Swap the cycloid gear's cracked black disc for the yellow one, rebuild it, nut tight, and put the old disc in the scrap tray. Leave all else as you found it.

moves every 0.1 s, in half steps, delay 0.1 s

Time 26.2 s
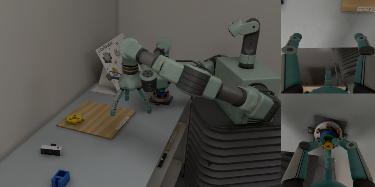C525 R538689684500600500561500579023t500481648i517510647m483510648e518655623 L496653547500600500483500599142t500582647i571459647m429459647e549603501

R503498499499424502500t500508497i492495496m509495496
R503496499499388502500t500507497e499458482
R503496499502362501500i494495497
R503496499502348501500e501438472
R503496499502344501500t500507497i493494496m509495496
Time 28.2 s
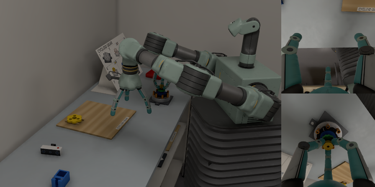C525 R538689684500600500491500400021t500482647i516510646m484509646e524608620 L496653547500600500483500599142t500582647i571459647m429459647e549602501

R503496499500340500500
R503496499500340500500
R503496499500340500500
R503496499500340500500
R502496501500348500500e538434538
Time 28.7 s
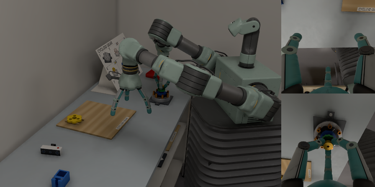C525 R538689684500600500575500433021t500482647i516509646m484509646e530594625 L496653547500600500483500599142t500582647i571459647m429459647e549602501

R502496501499364502500
R502496501499404502500
R503496499499444502500t500508497i493493496m509495496
Rt500506497i495494497m507496497
Rt500507497
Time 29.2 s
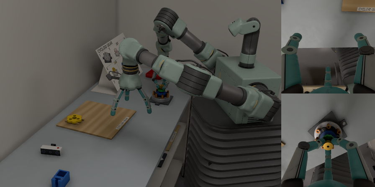C525 R538689684500600500600500509021t500482647i516509646m484510646e536583632 L496653547500600500483500599142t500582647i571459647m429459647e549602501

Rm507495497
hold
Rt500505498i496495498m505496498
Rt500502499i498498499m502499499
R502498501500504500500t500499500i501500500m500501500
R502498501500512500500t500498500i502501500m498501500
R502498501500526500500t500497500i503502500m497502500
R503498499500560500500t500496500i504502500m497502500
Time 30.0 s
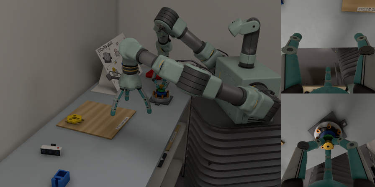C525 R538689684500600499600500509025t500480647i518510647m482511647e536583633 L496653547500600500483500599142t500582647i571459647m429459647e549602501

R503498499500598500500i502501500
R501498498501626498500t500497500
R501498498501642498500t500499500
R501496498500646500500i501500500e464572458
R503496499502650501500
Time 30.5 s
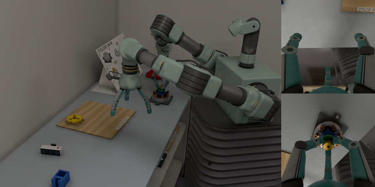C525 R538689684500600500588500453032t500476647i521512647m479512647e531591627 L496653547500600500483500599142t500582647i571459647m429459647e549602501

R503498499502650501500e471568468
R503498499500650500500
R503498499500650500500
R503498499500650500500
R503498499500650500500
